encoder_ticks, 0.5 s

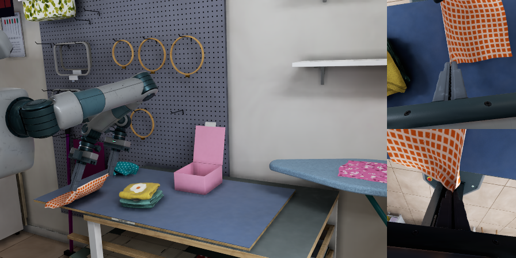R joints 102 17 -127 121 116 -50 82, 346 -44 110, -45 9 -89, -4 -100 -8, 2. L joints 82 1 -96 66 102 -95 -116, 572 -50 110, -37 9 -92, 4 100 8, 1. Torso joints 654. Base. Camera -739 -1284 657, 85 49 -20, 49 -87 -4
3206,2247,604,3422,3367,1484,2983,2,2983,2062,956,2798,3214,966,726,1,654,0,0,2048

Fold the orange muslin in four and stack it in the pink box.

3205,2250,602,3421,3366,1486,2983,0,2982,2061,955,2796,3212,967,725,0,654,0,0,2048
